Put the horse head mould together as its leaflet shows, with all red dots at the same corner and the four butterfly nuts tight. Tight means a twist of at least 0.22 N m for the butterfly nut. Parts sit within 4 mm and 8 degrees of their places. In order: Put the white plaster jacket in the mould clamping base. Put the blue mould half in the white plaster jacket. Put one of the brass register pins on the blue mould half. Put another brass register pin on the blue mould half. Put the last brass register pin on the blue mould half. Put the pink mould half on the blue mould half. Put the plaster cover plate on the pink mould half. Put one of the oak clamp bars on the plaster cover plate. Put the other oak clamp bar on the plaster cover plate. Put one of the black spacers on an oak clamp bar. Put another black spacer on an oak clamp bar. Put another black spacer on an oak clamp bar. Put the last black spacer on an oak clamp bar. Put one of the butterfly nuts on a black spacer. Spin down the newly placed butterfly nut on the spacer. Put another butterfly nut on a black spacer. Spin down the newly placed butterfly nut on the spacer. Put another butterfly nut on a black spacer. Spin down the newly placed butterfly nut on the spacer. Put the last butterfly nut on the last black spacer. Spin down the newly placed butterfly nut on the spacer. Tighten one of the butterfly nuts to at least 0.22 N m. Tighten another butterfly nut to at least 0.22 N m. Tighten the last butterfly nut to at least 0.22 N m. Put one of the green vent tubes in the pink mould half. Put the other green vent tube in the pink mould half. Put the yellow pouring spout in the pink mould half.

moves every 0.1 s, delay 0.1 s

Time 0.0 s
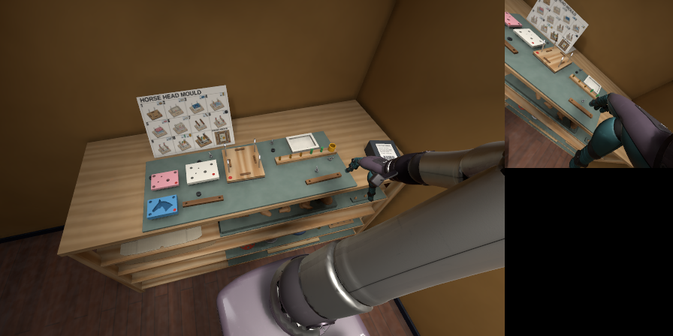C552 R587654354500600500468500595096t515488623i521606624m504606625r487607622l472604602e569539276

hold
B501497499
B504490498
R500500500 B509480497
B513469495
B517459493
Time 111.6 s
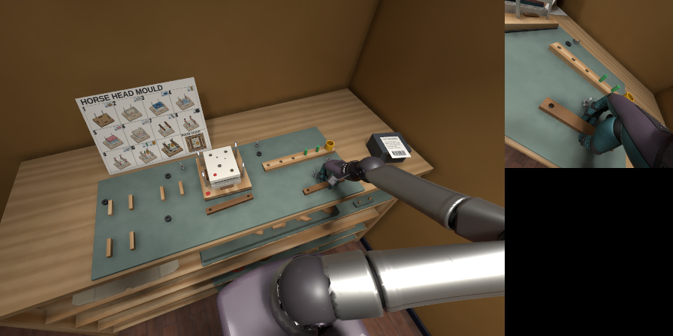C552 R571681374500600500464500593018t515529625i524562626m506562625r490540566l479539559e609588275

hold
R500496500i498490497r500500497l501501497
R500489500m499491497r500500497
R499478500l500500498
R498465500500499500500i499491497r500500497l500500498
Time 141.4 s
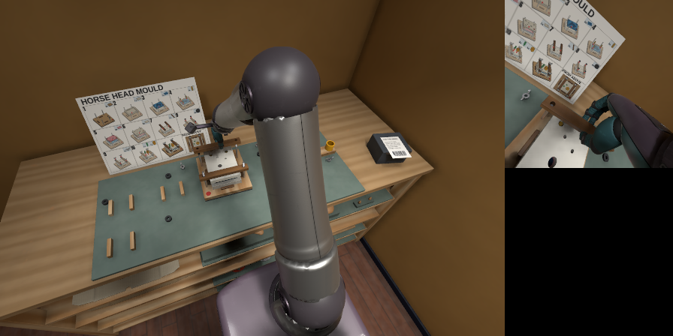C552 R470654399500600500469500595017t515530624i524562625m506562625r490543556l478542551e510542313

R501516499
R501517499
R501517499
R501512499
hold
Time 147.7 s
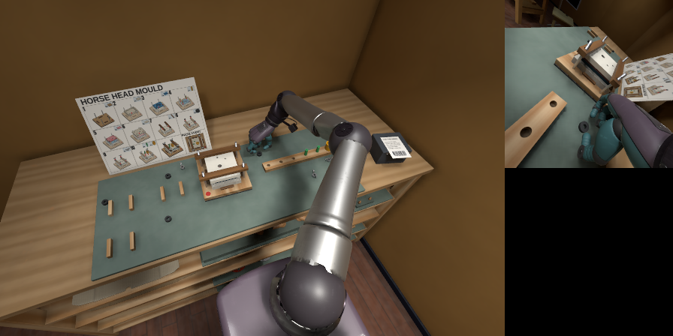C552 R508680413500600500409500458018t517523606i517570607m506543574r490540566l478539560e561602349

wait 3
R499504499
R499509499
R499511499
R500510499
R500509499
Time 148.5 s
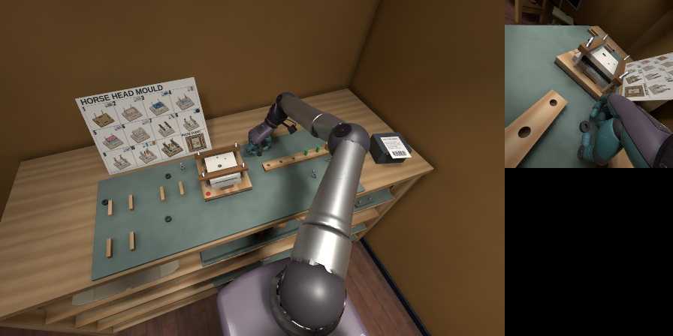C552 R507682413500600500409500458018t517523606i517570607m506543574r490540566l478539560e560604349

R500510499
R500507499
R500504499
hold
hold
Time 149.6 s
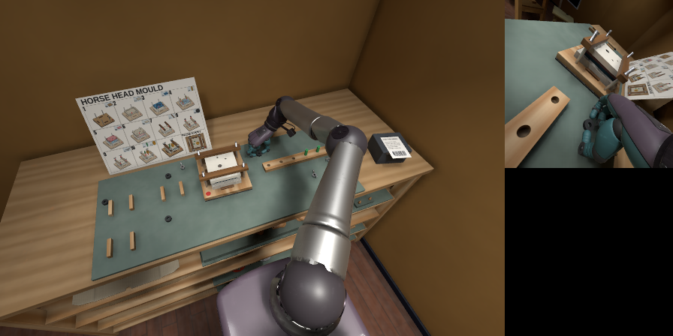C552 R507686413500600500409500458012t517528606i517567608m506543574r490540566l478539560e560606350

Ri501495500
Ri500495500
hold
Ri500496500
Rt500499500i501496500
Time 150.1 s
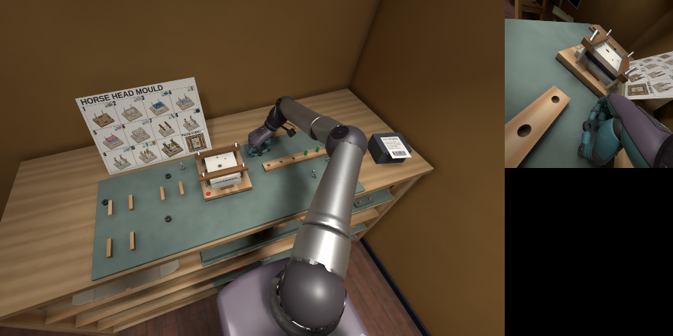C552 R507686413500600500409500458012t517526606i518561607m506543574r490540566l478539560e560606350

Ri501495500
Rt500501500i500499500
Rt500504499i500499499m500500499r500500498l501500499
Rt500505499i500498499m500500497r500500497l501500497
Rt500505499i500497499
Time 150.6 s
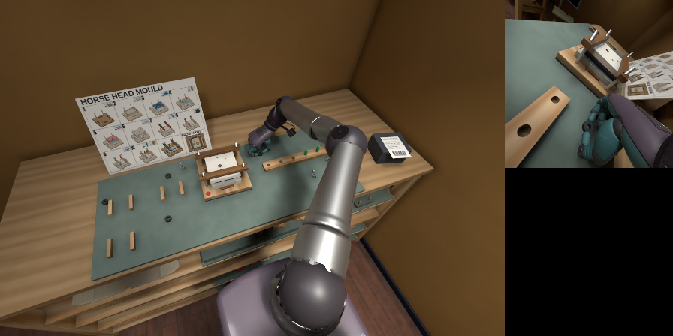C552 R507686413500600500409500458011t517526606i518559607m506543574r490540566l478539560e560606350

R501498499i500496499m500500497r500500497
R500495499m500500497r500500497l501500497
R500489499i501495498m500500497
R500481499m500500497r500500497
R500473499m500500497r500501497l500501498
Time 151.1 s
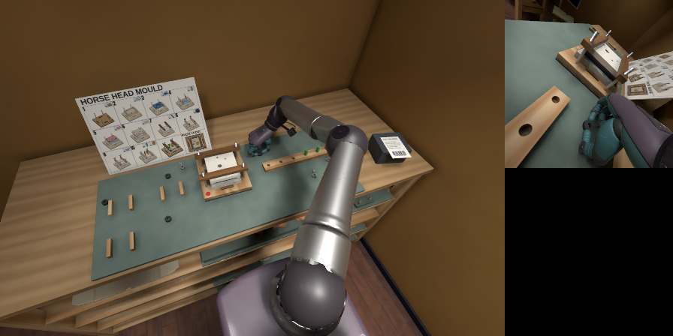C552 R507685413500600500409500458008t517529607i518561608m506544569r490540561l479539555e560605349

R500466499
R498460498m500500497e502482495
R495453497m500501498r500501499l500501499
R487450494
R476449489
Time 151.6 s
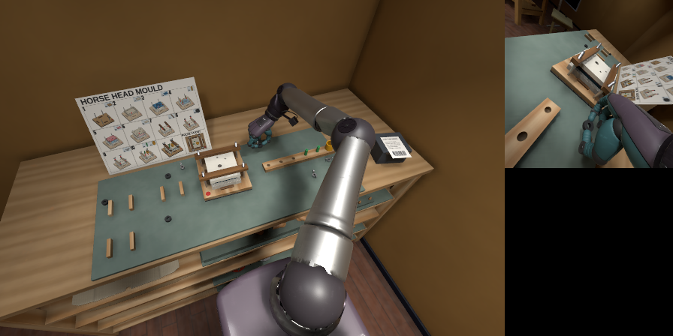C552 R507668412500600500409500458008t517529607i518561608m506544565r490541558l479541553e561595347

R463454484r499501499
R454463480
R452475479
R457487481
R469498485
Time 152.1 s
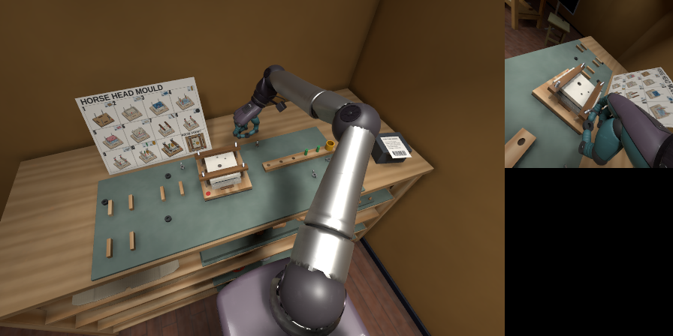C552 R492653407500600500409500458009t517529607i518561608m506545565r490542558l478541552e557585345

R482507491
R493510496
R499508499
hold
hold
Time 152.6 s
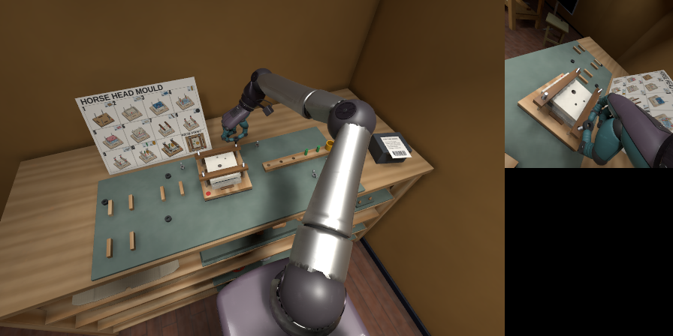C552 R484654403500600500409500458009t517529607i518561608m506545565r490542558l478541552e555584346

hold
R500501498500500502500
R499504498500500503500
R499506499
R499508499
R500509499
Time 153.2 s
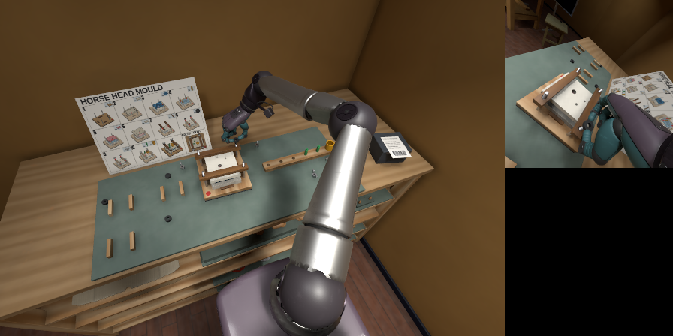C552 R484656403497600500409498458009t517529607i518561608m506545565r490542558l478541552e556585346

R500511499
R500513499e501511504
R500514499
R500510499
hold
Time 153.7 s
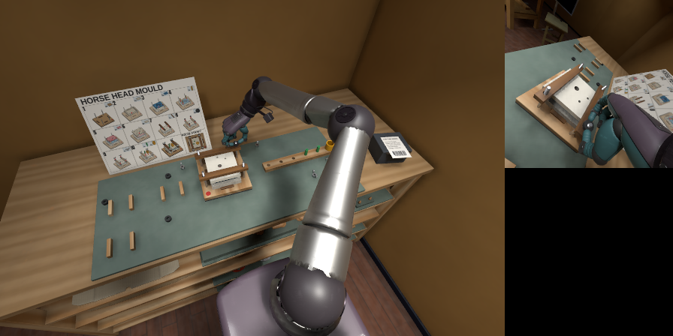C552 R484661403497600500409497458009t517529607i518561608m506545565r490542558l478541552e556589347

hold
hold
Rt500501499i501496498
Ri500499500
Rt500499500i500501500
Rt500496501i500503500
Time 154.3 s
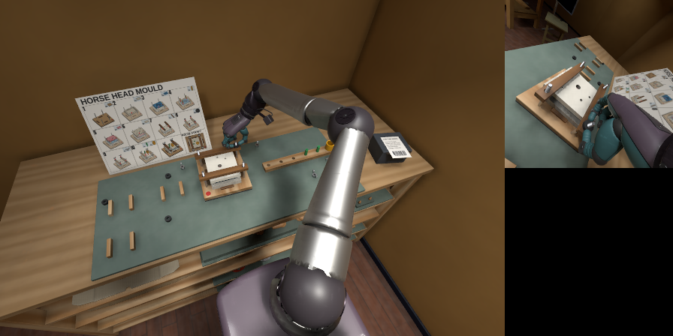C552 R484662403497600500409497458009t517529607i518561608m506545565r490542558l478541552e556589347

Rt499494501i499505500
Rt499492500i499510499m500499504r500500502l500498502
Rt499495499i499508499m500500506l501498503
Ri500504499m500500506r500499506l501498503
R500498499t500502500m500500506l501500505
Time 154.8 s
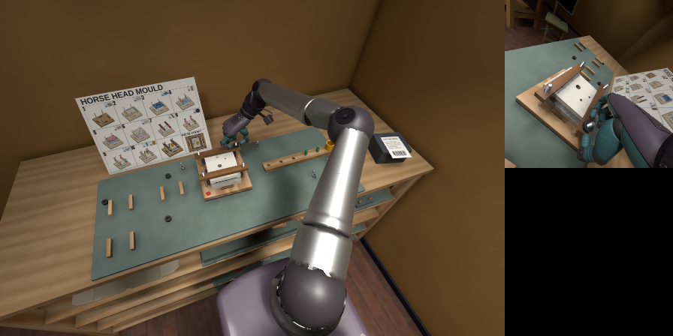C552 R484662403497600500409497458021t517521607i517570608m506544568r490542559l478540554e556589347

R500488499i500499500r500499505l500500504
R499476498
R490461496500501500500m500500501
R476455492500503500500t500501499r500500501
R454465486500505500500
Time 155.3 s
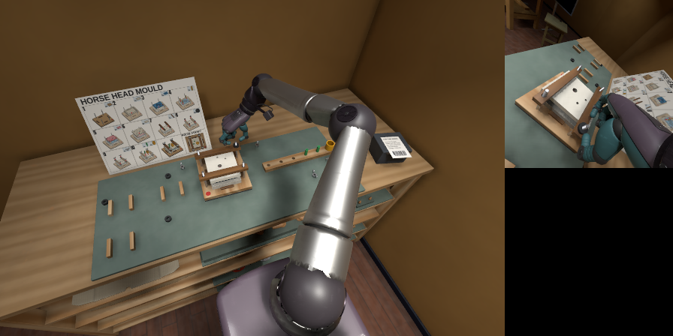C552 R483656403497600500409497459019t517523607i517570608m506544574r490540565l478539559e556586346

R437484480500507499500
R425500476500508499500
R421508475500509499500
R421510475500509499500e458499508
R421511475500509500500e454500507
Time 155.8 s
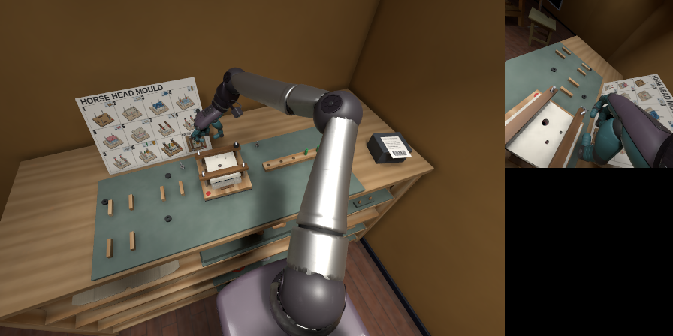C552 R458649396499600500405499468018t517523606i517570608m506544574r490540566l478539559e544579346

R421513475501509500500e451502506
R424517476501509500500
R434532479501508500500
R448547484501506500500
R468557490
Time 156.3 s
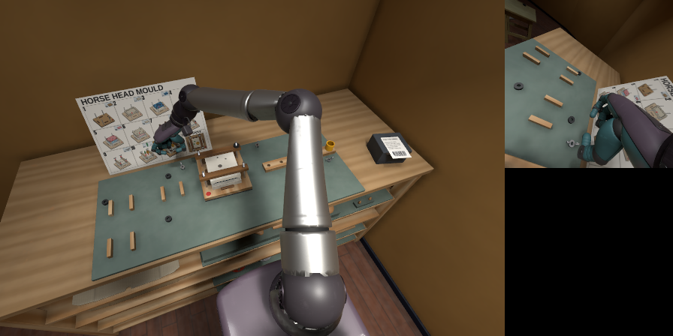C552 R424658385500600500402500481018t517523606i517570608m506544574r490540566l478539559e520582350

R485557495
R497548498
R501536499
R502520500
hold
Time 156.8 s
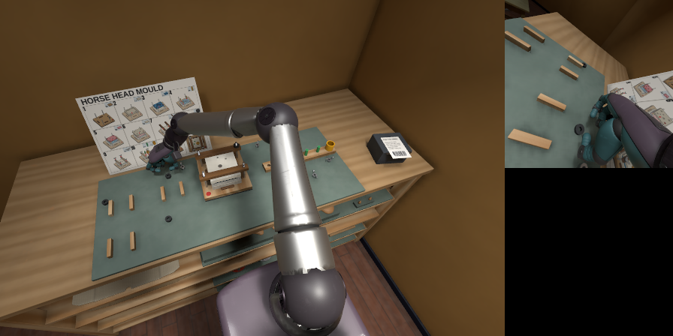C552 R417678383500600500401500483018t517523606i517570608m506544574r490540566l478539559e515591352

hold
R501500499
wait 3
R502499499
hold
R503499500
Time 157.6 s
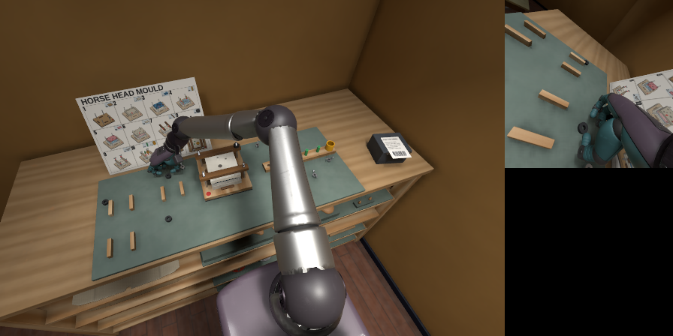C552 R418680383500600500401500483018t517523606i517570608m506544574r490540566l478539559e515592353

R502499500
hold
hold
R501504499
R501509499
R502511499
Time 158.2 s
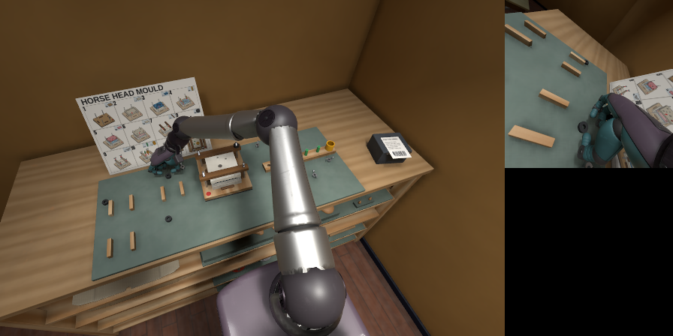C552 R418680384500600500401500483018t517523606i517570608m506544574r490540566l478539559e515592353

R501509499
R501508499500501500500
R501508499
R501507499
hold
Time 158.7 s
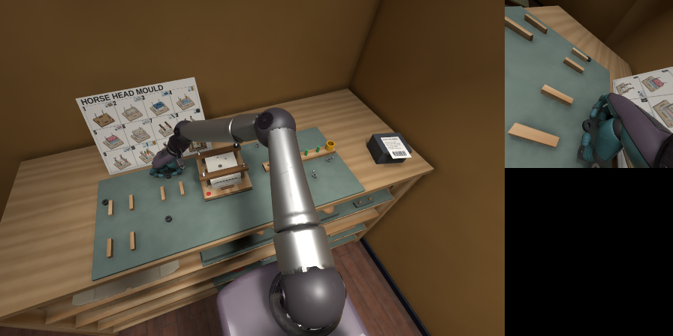C552 R418685383500600500401500484018t517523606i517570608m506544574r490540566l478539559e515595353

hold
hold
Rt501505501i500496501
hold
Rt501504500
Rt500502499i500495500
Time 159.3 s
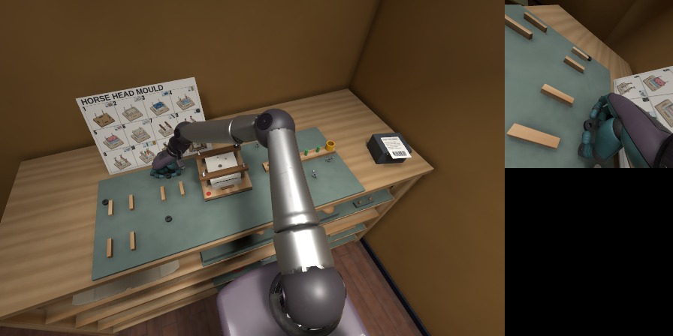C552 R418686383500600500401500484013t517528607i517568608m506544574r490540566l478539559e515596353

Ri501495500
Rt500497500i501495500
Ri501495500
Ri500495500
Ri500495500
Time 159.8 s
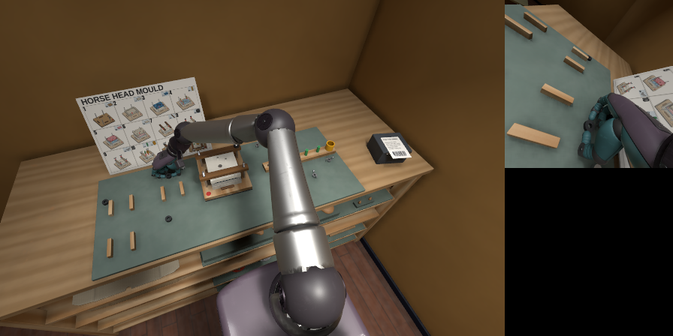C552 R418686383500600500401500484012t517526606i518562607m506544574r490540566l478539559e515596353

R502500500i500496500
Ri501495500
Rt500502500i500499500
Rt500505499i500498499m500500498r500500498l500500498
Ri500498498m500500497r500500497l501500497
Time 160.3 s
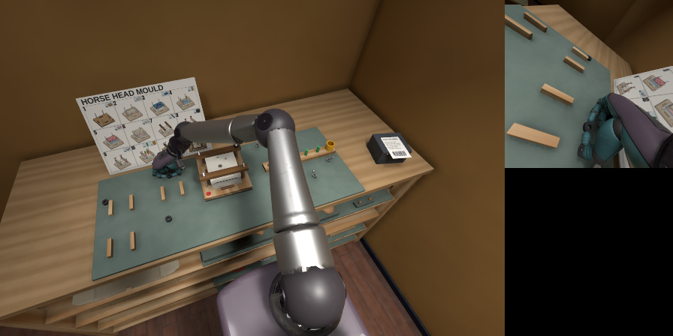C552 R418686383500600500401500484011t517526607i518559608m506544574r490540566l478539559e515596353

R502498500t500505498i501496498m500500497
R501495500t500503498m500500497r500500497l501501497
R501489500m500500497r500500497
R501482499t500502499m500500497l500500498
R501475499m500500497r500501497l500500498
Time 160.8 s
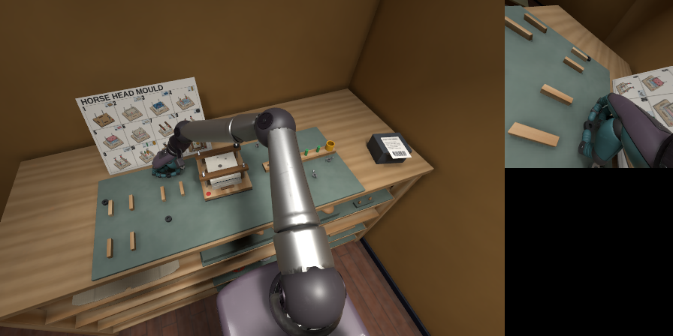C552 R418684383500600500401500484009t518529607i518561608m506544569r490540561l479540555e515595353

R501469499
R502463499500499500500t499501499m500500497l500501499
R504456500500498500500t499500499i500496499m500500499r500501499
R511453502500495500500r500501500l500501501
R523451505500490500500m500500502r500500501
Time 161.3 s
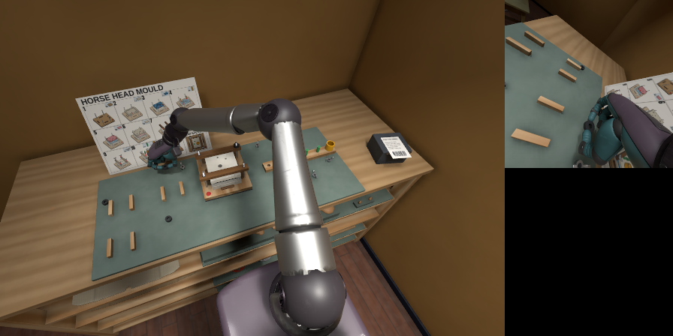C552 R419670384500600500402500482009t517528607i518561608m506544566r490542558l478541553e517587351

R537455509500484500500i501496498l501500501
R551463513500478500500e530501502
R558472515499474500500
R559479515499473500500
R554487513499476500500t500502499i500495498
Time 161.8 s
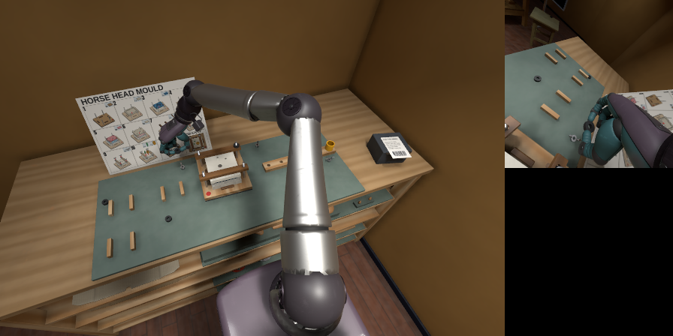C552 R438653389500600501412500453009t517528607i518560608m506544567r490541560l479541554e529584350

R545495511500480500500m500500499
R532504507500485500500t500503498i501495497m500500498r500501499l500500499
R518511504r500501498
R508512501i501495497m500501498l500501498
R503508500500499499500t500501499i501496498m500500499l500500499
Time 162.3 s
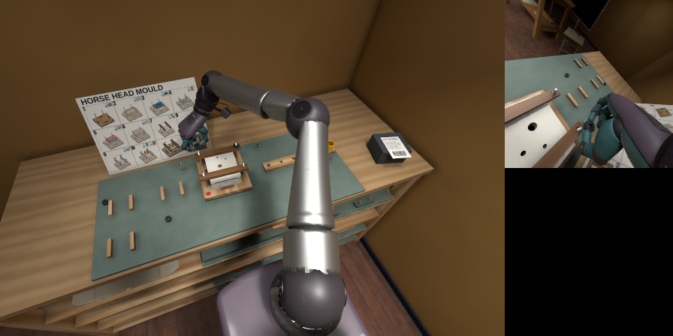C552 R450653392499600501423500437009t517528607i518561608m506544566r490542558l479541553e532587351

R501503499m500500501r500500501
Rl500499501
Rt500500499m500500502
Rr500499501l501500502
R500500499m500500501
R500502498501500504500m500500501
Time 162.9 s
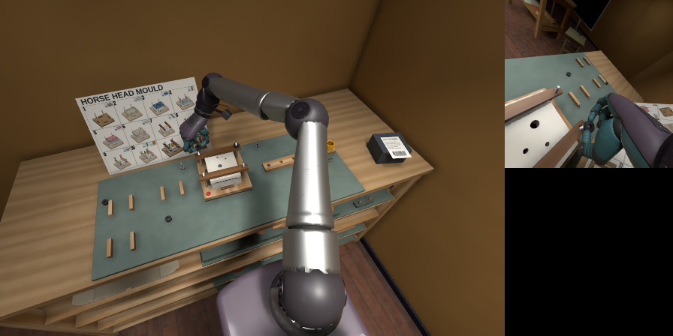C552 R451655392500600501423500436010t518528606i518560608m506544567r490542559l479540554e532587352

R499504497501500506500
R500506497501500506500
R500507498501500504500
R500509499
R501510499
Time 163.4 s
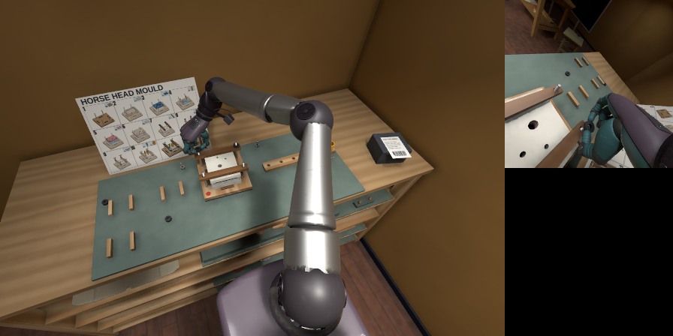C552 R450658392494600502423496436010t518527606i518560608m506544568r490541560l479541555e535589352

R501513500
R501514499
R501511499
R501505499
hold
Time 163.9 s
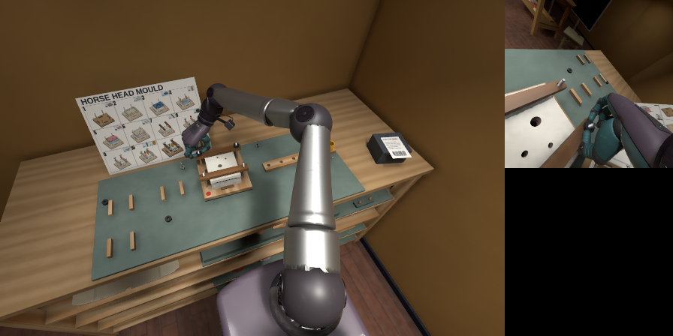C552 R450662392494600502423496436010t518527606i518560608m506544568r490541560l479541555e535591353

hold
Rt500501500i500497499
Ri500499500
Rt500499500i500501500
Rt500496501i500503500
Rt500494501i500505500
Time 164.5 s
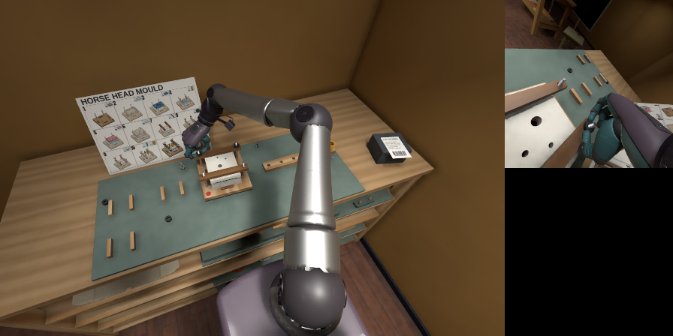C552 R450663392493600502423496436010t518527607i518561608m506544568r490541560l479541555e535591353

Rt499492499i499510499m500500503r500500502l500500502
Rt499493499i499508499m500499505l500498503
Rt499495500l500499504
R500498499t499502500i499501500m500500503r500500502l500499503
R501489499t500505500m500500503
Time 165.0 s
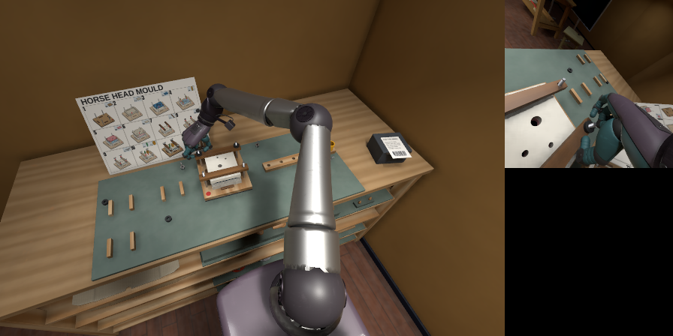C552 R450662392493600502423496436023t516518607i517571607m506543572r490541562l479539558e535591353

R500478498r500500502
R497465491r500500502
R493462480500500499500e503479492
R486479464r500500502
R481502450499500498500r500499501
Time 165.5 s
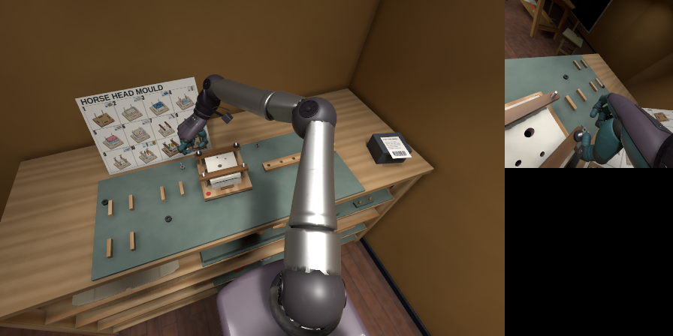C552 R448652388494600502423497436018t517523606i517571607m506543575r490541565l479539559e536586351

R477523441499500498500
R476531438499500498500
R476535438499500498500
R475534438
R476535438499500499500
